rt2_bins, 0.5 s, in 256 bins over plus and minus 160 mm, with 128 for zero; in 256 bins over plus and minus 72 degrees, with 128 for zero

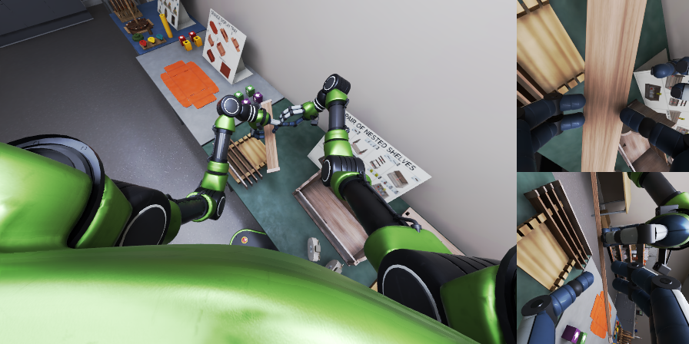R 637 15 259, -37 86 -35, -13 33 94, 21, tips 0 -20 145, 12 18 147, -12 18 147. L 574 70 231, 16 -37 -92, 24 -89 40, 36, tips 0 27 129, 12 -26 131, -12 -26 131. Base. Camera 95 14 861, 41 9 -91, 21 -98 0

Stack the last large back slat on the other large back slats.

0 124 141 122 128 128 128 213 128 128 128 128 128 128 128 128 128 128 128 128 128 128 128 211 128 128 128 128 128 128 128 128 128 128 128 128
